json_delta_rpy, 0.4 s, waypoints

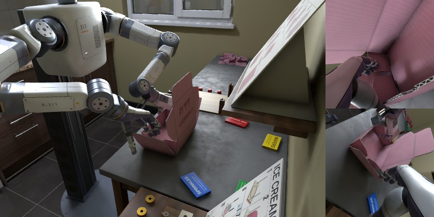R 461 -297 158, 39 -11 -91, 16 99 -5, 96, tips 15 -9 124, 22 102 125, 4 103 125, -12 103 122, -28 101 104. L 453 68 58, 1 57 -82, -100 -3 -3, 96, tips 14 12 123, 23 -111 122, 2 -108 125, -13 -104 121, -28 -103 103. Base. Camera 713 -860 602, -27 84 -47, 95 30 -2

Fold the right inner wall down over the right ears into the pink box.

{"right": {"position": {"x": 0.8, "y": -4.6, "z": -33.2}, "rotation": {"roll": -1.1, "pitch": -1.6, "yaw": 0.0}, "thumb": {"thumb_x": -0.2, "thumb_y": 0.0, "thumb_z": 0.2}, "index": {"index_x": 0.1, "index_y": -0.2, "index_z": 0.0}, "middle": {"middle_x": 0.0, "middle_y": -0.1, "middle_z": 0.0}, "little": {"little_x": 0.1, "little_y": 0.0, "little_z": 0.3}}, "left": {"position": {"x": 1.0, "y": 0.4, "z": -1.3}, "rotation": {"roll": 0.1, "pitch": 0.3, "yaw": 0.1}, "thumb": {"thumb_x": 0.1, "thumb_y": -4.3, "thumb_z": 1.4}, "index": {"index_x": -2.1, "index_y": 3.0, "index_z": 0.9}, "middle": {"middle_x": 2.1, "middle_y": 0.8, "middle_z": 0.1}, "ring": {"ring_x": -0.1, "ring_y": 0.0, "ring_z": 0.0}, "little": {"little_x": 0.0, "little_y": 0.0, "little_z": 0.2}}, "base": {"forward": 0.0, "left": 0.1, "turn_left": 0.0}}
